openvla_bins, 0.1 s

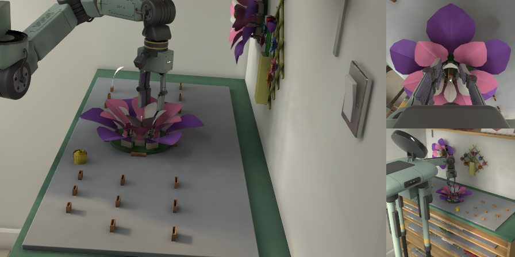R -110 -73 1658, -8 93 37, 86 25 -44, 39. Base. Camera 695, 8 -92 -39

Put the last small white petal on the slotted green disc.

128 122 126 128 128 128 83 128 128 128
